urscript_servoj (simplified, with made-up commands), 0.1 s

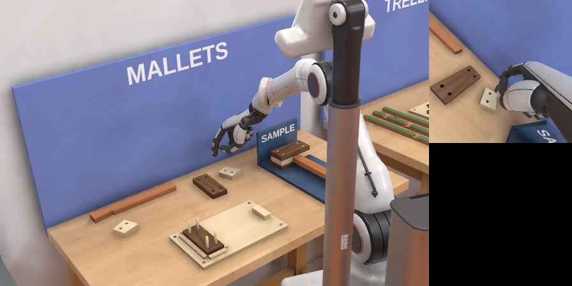R joints -3 33 85 23 38 -63, 764 122 74, -1 -1 -100, 84 55 -2, 0, tips 46 111 134, 41 156 172, 8 57 91, -14 53 83, -31 53 78. Torso joints 478. Base. Camera -842 553 973, 87 -19 -45, -24 -97 -6
servoj([-0.0552, 0.5846, 1.4881, 0.3927, 0.6699, -1.1002])
rq_move(255)
set_thumb([0.046, 0.111, 0.134])
set_index([0.041, 0.156, 0.172])
set_middle([0.008, 0.057, 0.091])
set_ring([-0.014, 0.053, 0.083])
set_little([-0.031, 0.053, 0.078])
set_torso([0.478])
set_base([0.000, 0.000, 0.0000])

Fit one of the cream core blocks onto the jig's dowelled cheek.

servoj([-0.0556, 0.5846, 1.4892, 0.3930, 0.6685, -1.0989])
set_thumb([0.046, 0.110, 0.134])
set_index([0.040, 0.156, 0.172])
set_little([-0.031, 0.054, 0.077])
